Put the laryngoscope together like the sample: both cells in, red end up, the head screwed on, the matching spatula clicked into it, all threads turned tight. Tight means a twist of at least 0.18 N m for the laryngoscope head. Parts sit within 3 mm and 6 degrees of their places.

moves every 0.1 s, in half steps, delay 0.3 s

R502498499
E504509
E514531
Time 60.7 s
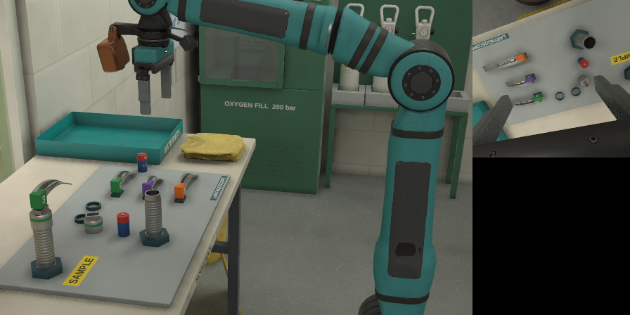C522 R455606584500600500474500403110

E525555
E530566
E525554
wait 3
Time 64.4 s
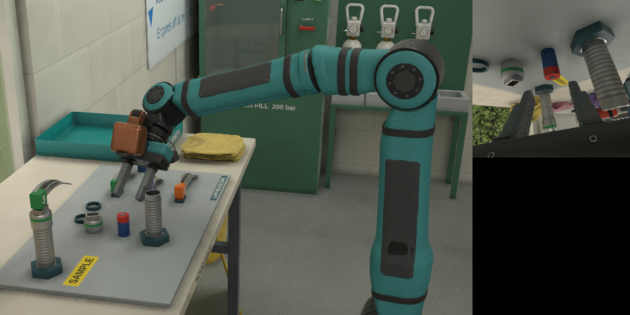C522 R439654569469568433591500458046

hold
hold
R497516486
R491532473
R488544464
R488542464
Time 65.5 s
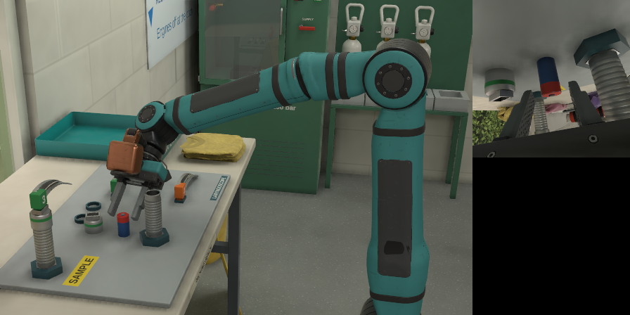C522 R437663563472566430593500463046

R502498499500500500472
hold
hold
hold
hold
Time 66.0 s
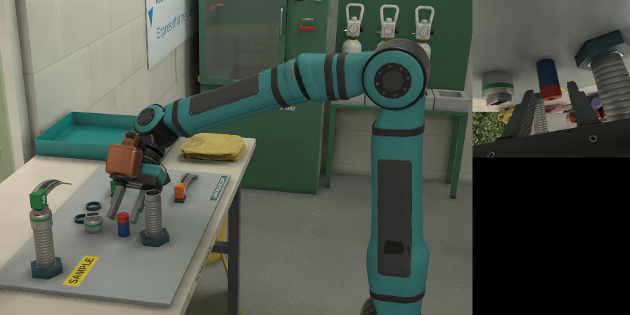C522 R436664562472566430593500463032

R502498499500500500493
R502498499500500500504
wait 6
R502496499
hold
hold
R502474499500506500500
R500454500500514500500
R500434500500528500500
R500430500500540500500
R503428501500550500500
R504430500500554500500
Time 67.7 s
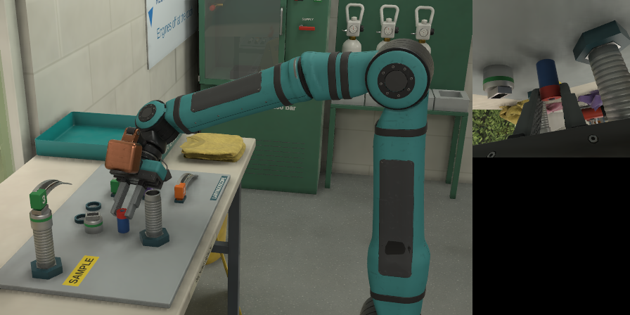C522 R436660562470566431591500459024

R509430499501556502500
R512430499501556502500
R516432497501556502500
R520432497501554501500
R524436497499554502500
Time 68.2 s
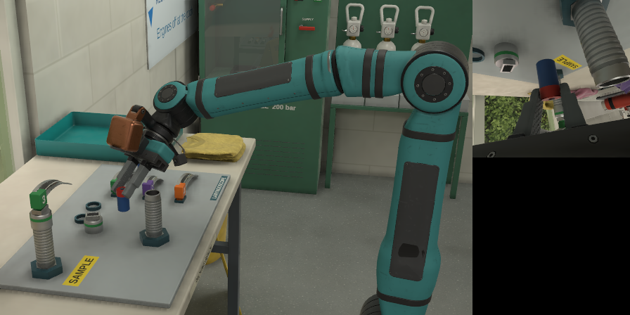C522 R437647562449566444573499432024

R529438494499554502500
R536442492499556502500
R540448490502556501500
R548464486502556501500
R552482487502554501500
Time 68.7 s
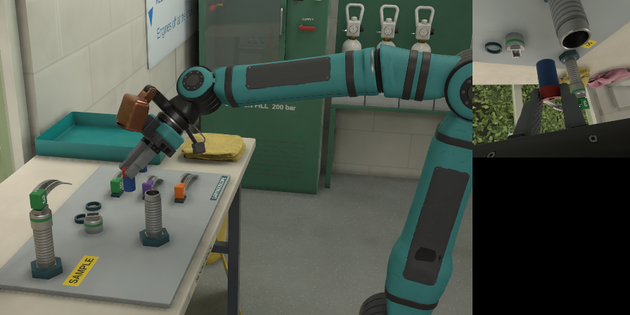C522 R440635562433566466544499410024

R552504485500552500500
R547518489500548502500
R533518492500536502500
hold
hold
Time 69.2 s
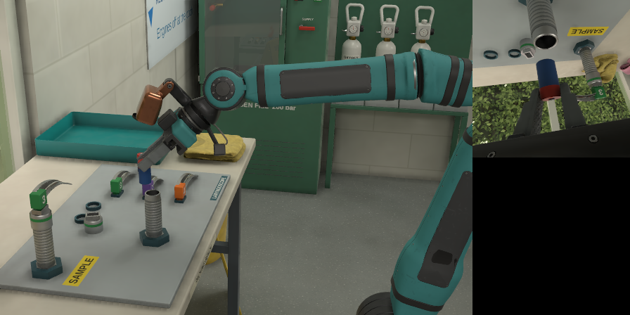C522 R449631559425566493510500400024

hold
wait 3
R502502498500500498500
R502506498
R500510498502500496500
R502512500
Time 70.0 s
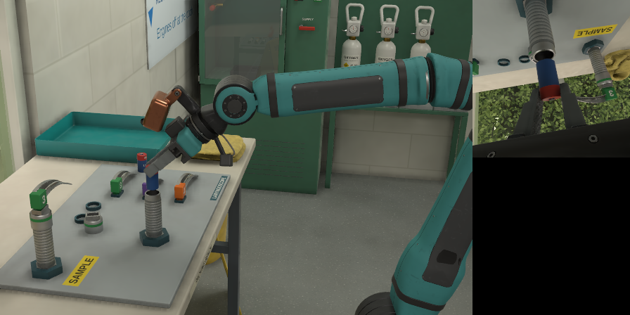C522 R452633559424566502497500400024

R502512500
R502512500500500500500
R502512500
R502512500
R502510500
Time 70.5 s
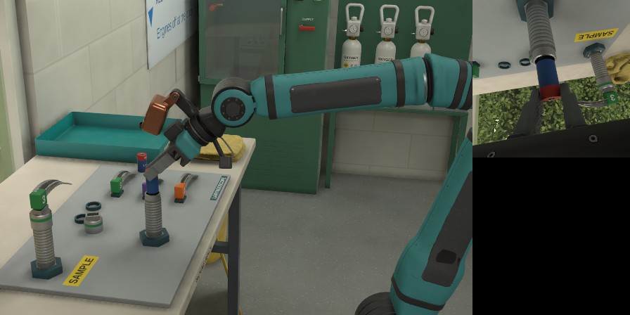C522 R452635558426567503497501400024

R502510500
R502510498
R502512498
R504512498
R504512500
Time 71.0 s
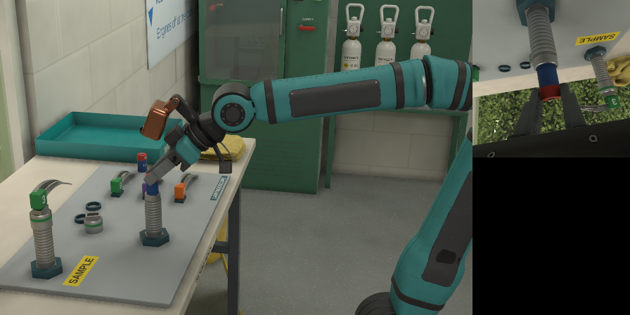C522 R452638558426567502497501400024

R504512500
R502512500
R502512500
R502510500
R502506500
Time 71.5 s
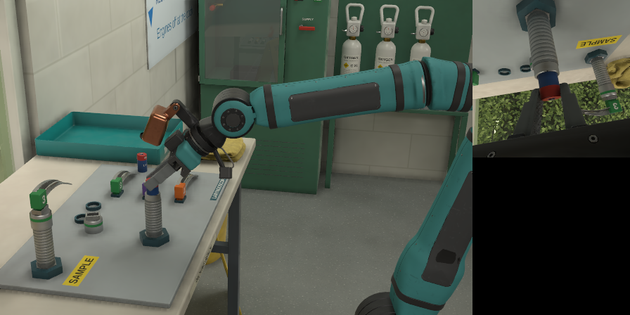C522 R452640558426567503497501400024

R502504500500500500518
hold
hold
hold
hold
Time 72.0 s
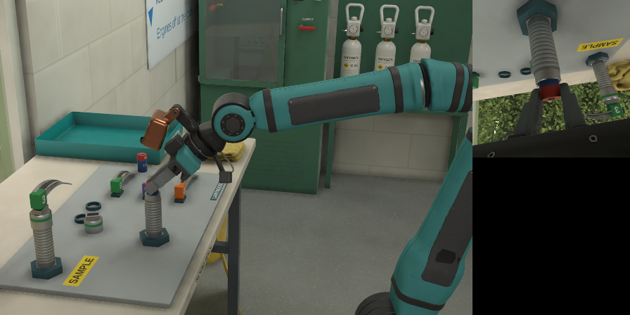C522 R452643558426567502497501400030

hold
hold
R502472510500504502504
R501448526500510502500
R496440566500522502500
R491452607500530502500
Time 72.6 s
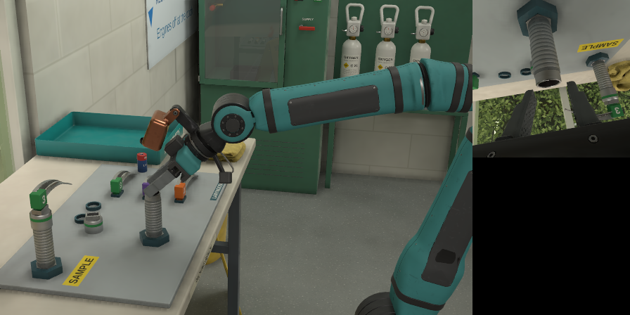C522 R452643558426567502497501400042

R486476639500536502500
R483494655502538502500
R485510660502540502500
R485520663503542503500
R485526661503542503500
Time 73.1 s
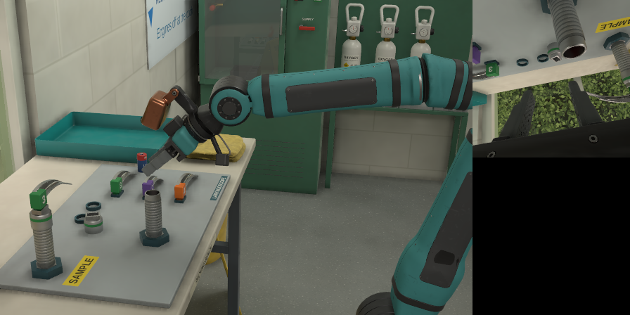C522 R451635571426566512484500401046

R485530661503542503500
R485534660501542504500
R484538659501542502500
R483542658501540502500
R482548655503540501500
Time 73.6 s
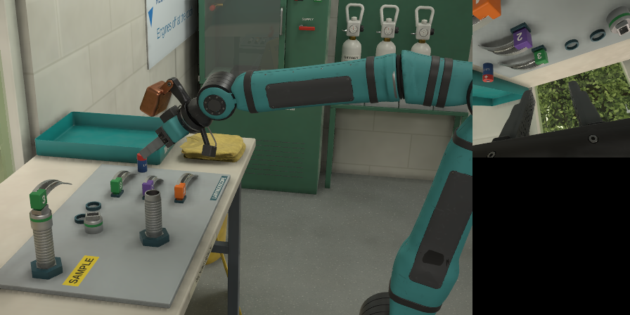C522 R448638599430565529461500408046

R477552647504540502500
R477556637504538502500
R475554611503532503500
R479548584501526501500
R484532549
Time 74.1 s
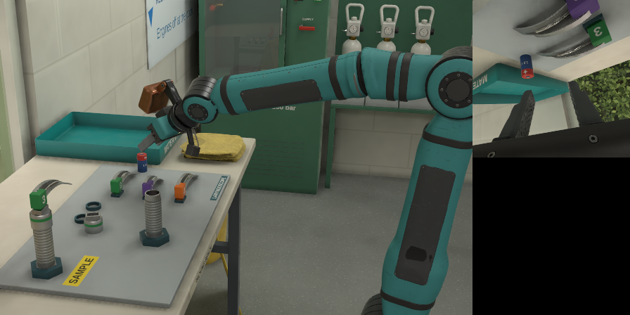C522 R444646629440564547439500421046

R492516523501510501500
R498506509
hold
hold
hold
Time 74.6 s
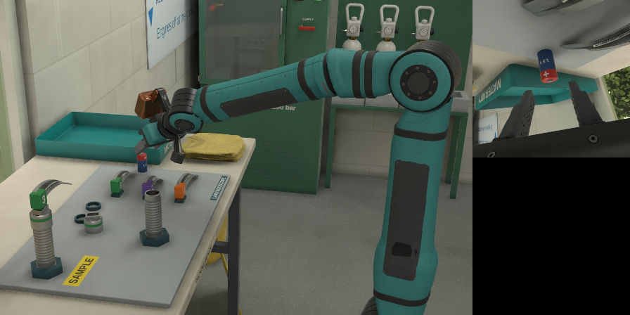C522 R440655647449564558425500434046

R491514511501500498500
R482528521
R475540529
R475540529
R484528518
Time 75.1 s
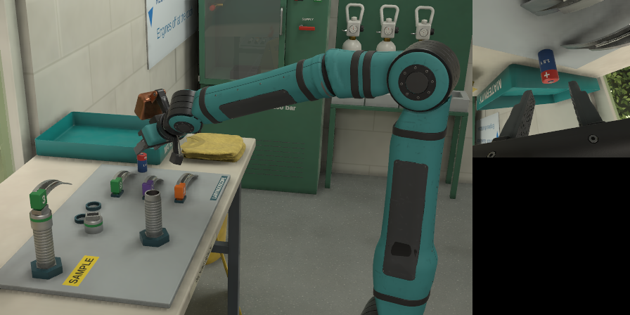C522 R439656648449563559424500435046

R492514509500500500500
hold
hold
R501496498500500500472
hold
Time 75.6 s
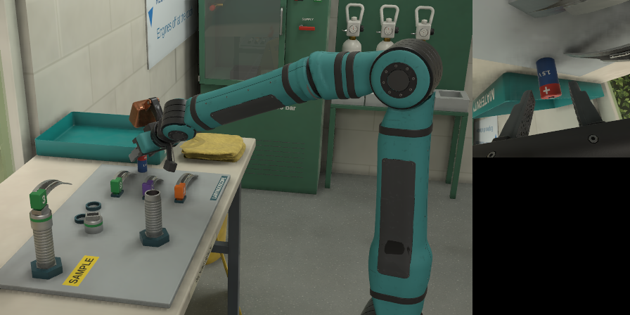C522 R435663653450563559424501435046

hold
hold
hold
R501498498500500500493
R501498498500500500504
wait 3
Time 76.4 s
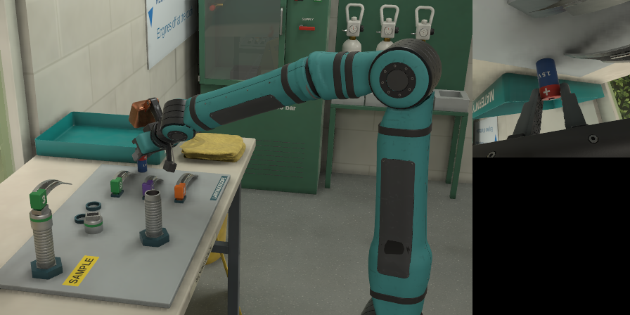C522 R435663653450563559424501435024

hold
R502470494500496500500
R505442485500492500500
R508412457500484500500
R512402426500476500500
R518406394499468501500
R523414374499464501500
R525426364499464501500
R527434356498464501500
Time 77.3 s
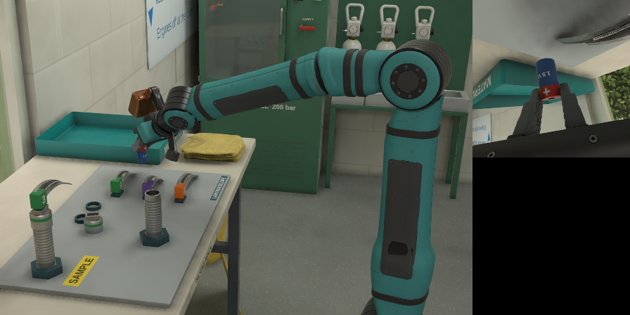C522 R436654648446564555429501430024

R528442352500464500500
R529448350498464501500
R529454349500462500500
R528458348498462501500
R529462346498462501500
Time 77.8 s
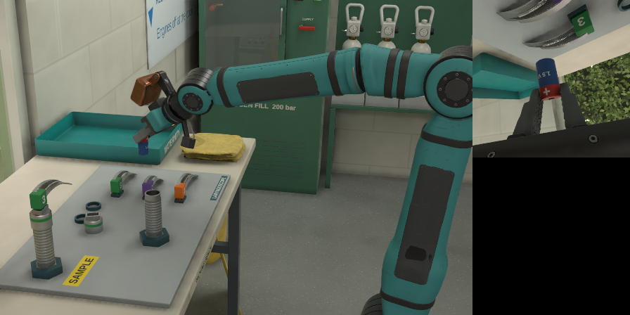C522 R440639623435563542446500416024

R531466344498464501500
R532472344498464501500
R532480344498464501500
R531490348498464501500
R530504355500466500500
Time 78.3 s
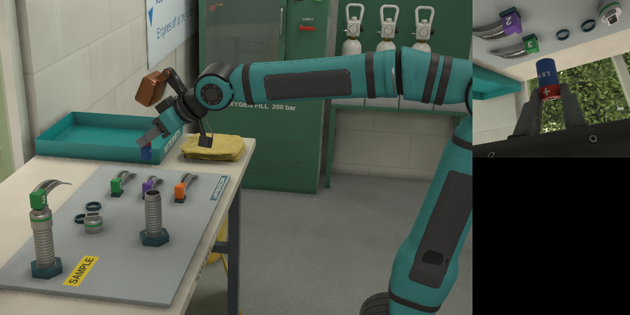C522 R445631594426563525468500405024

R526516377500470500500
R521526406498476498500
R514522440498484498500
hold
hold
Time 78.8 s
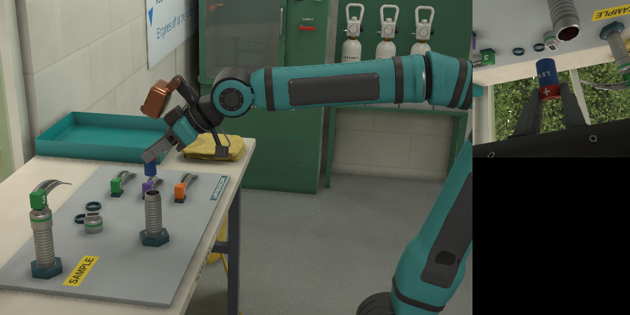C522 R451630566423563508490501400024

hold
hold
hold
R502500500
R502506500
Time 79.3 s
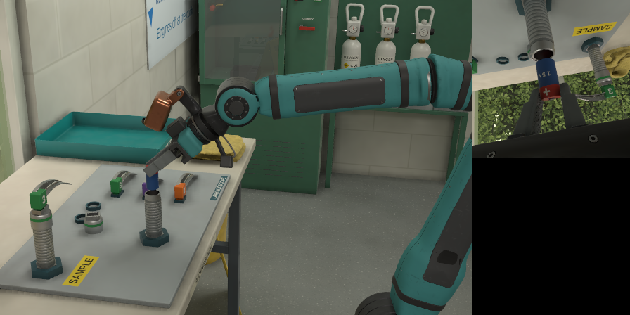C522 R452633558423564502497500400024

R502510500502500498500
R502512500
R502512500
R502512500
R502512498
R502512498
R502512498
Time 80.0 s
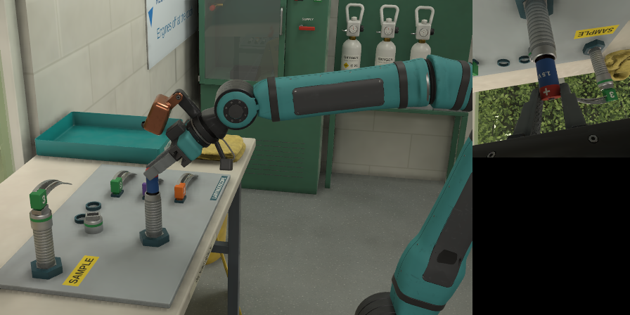C522 R452634559423564502497500400024

R502512500
R502512500
R502512500
R502512500
R502510500
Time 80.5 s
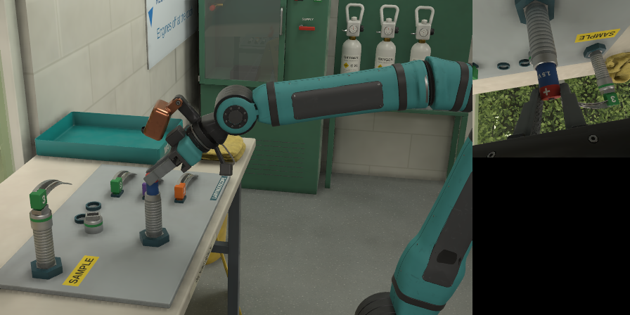C522 R452638558424564503497501400024

R502510500
R502512500
R504512500
R504512500
R504510500
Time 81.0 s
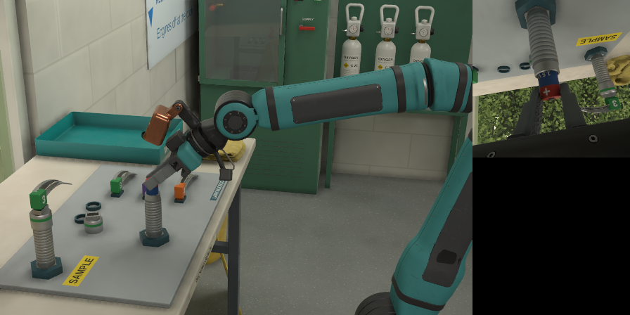C522 R452640559424564503497501400024

hold
R502502498500500500518
hold
hold
hold
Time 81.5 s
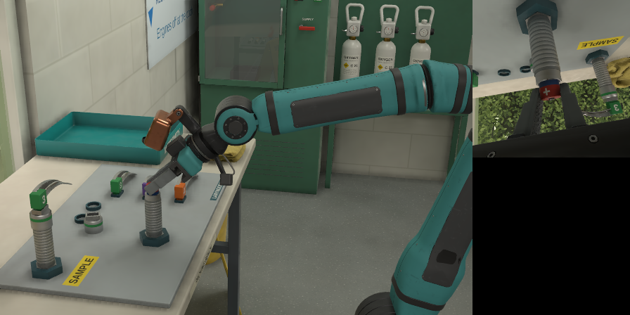C522 R452643559424564503497501400024

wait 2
R498478502500492500516
R492462504498484500500
R478458513498472498500
R466468520498462498500
R453484526500454498500
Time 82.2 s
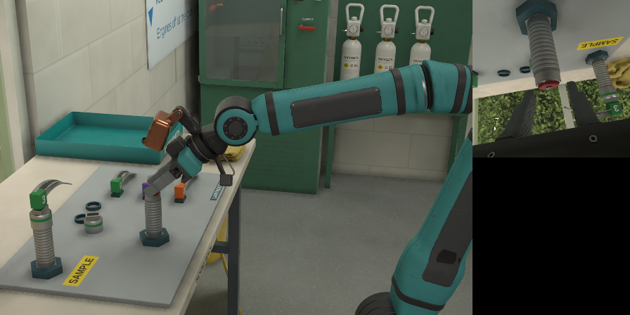C522 R452643558424564502498501400051

R449496530500450498500
R447504531500448500500
R450512532500448500500
R451518532500448500500
R453522530500450500500
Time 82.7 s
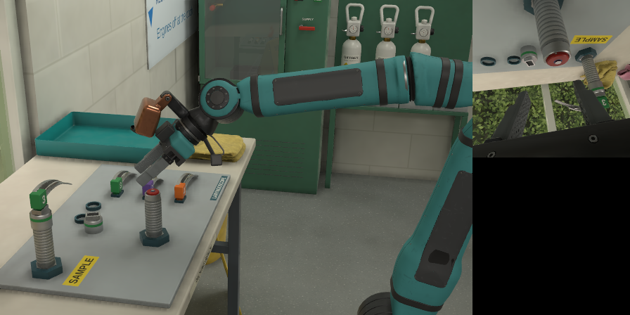C522 R446638562427566484521500402058

R454526530500450500500
R455530528500450500500
R457534527500448500500
R460536525501448498500
R461540525501450498500
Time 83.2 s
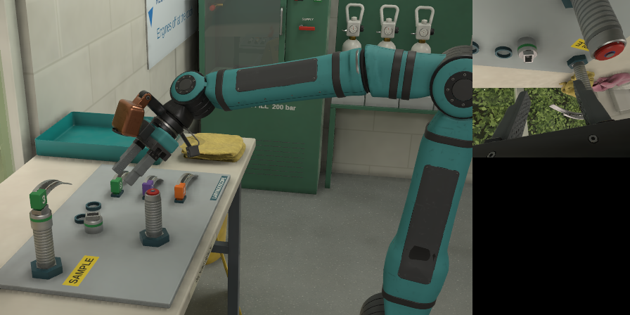C522 R436641568437567460553500415058

R464544521501450499500
R465546518501450499500
R467550516502450499500
R471550508502452499500
R478548502500456500500
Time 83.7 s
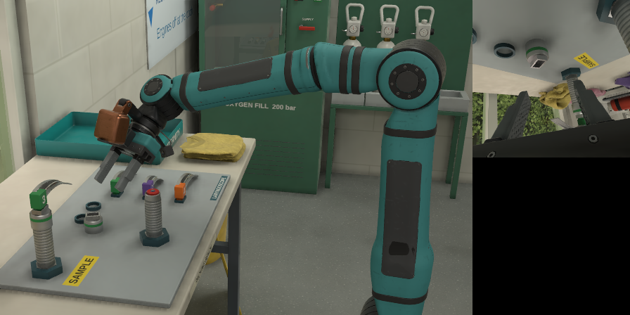C522 R428649573454567442578500438058

R487534496500468500500
hold
hold
hold
hold
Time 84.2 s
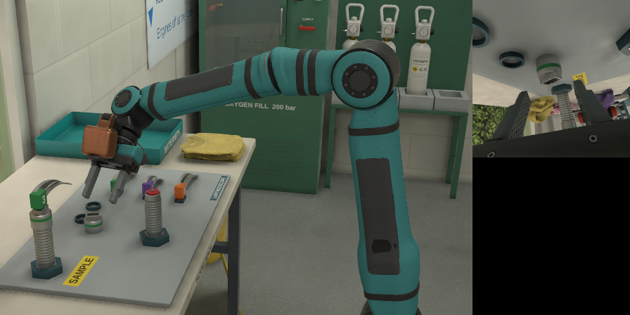C522 R422658575472568432593500462058

R499514490
R495528479
R491544469
R490548465
R491546467
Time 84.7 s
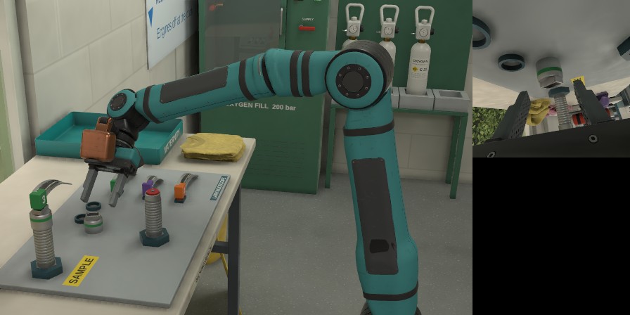C522 R422660574476568431594500467058

R492538471
R495524480
hold
hold
hold
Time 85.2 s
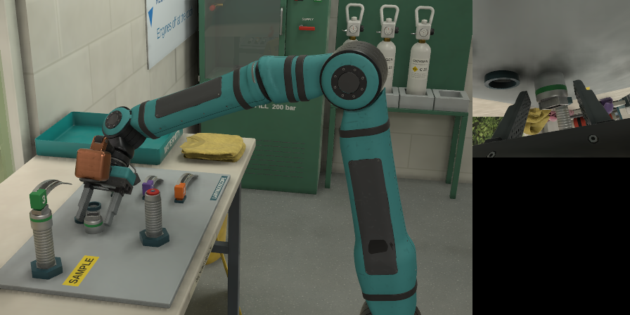C522 R419669568476568431594500467058

R502498499502500499471
hold
hold
hold
hold
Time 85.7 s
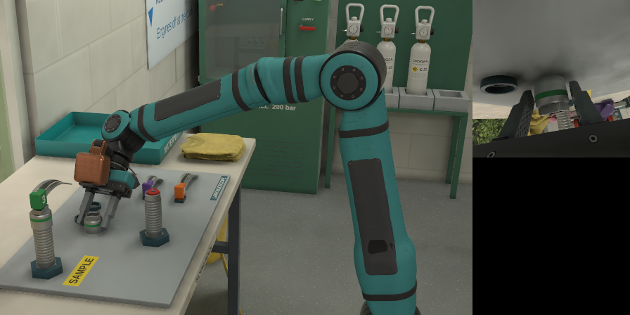C522 R419670567476568431594500467039

hold
R504470499500508500500
R508442497500516500500
R521412493500530500500
R534398489501540502500
R548396484501550502500
R556398483501554502500
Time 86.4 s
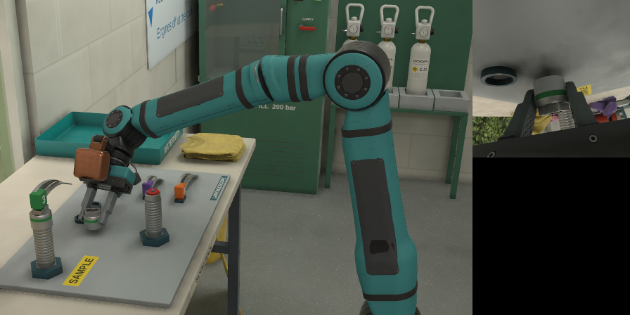C522 R419666567473569432593499463039

R563402482501556502500
R569408480499556503500
R577414477498556501500
R584424476499556501500
R592444474500554500500
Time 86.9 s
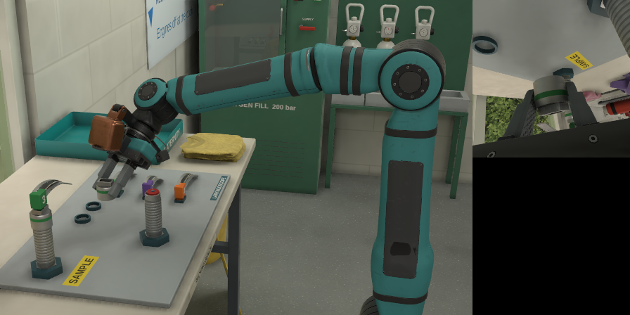C522 R427649565455569443578500438039

R597466475502554501500
R588496478502548501500
R571516481500540500500
R546520489500526500500
hold
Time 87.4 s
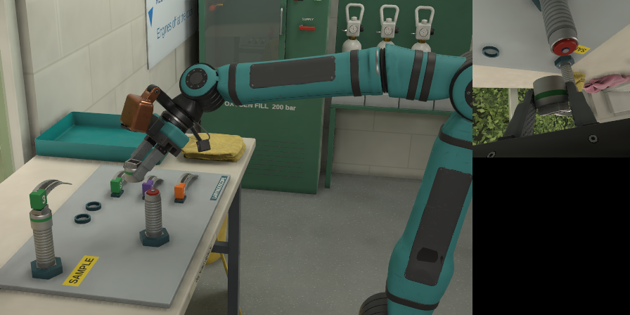C522 R443636560437569463550500414039

hold
hold
hold
hold
R503500499
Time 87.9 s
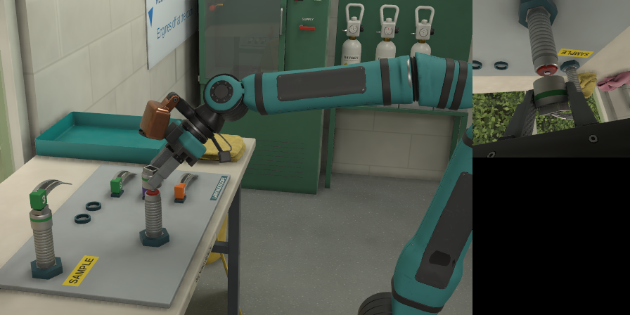C522 R452638558431568476534500406039

R503506499
R503510499
R503512499
R503514499
R503514499
R503514499
R502512501
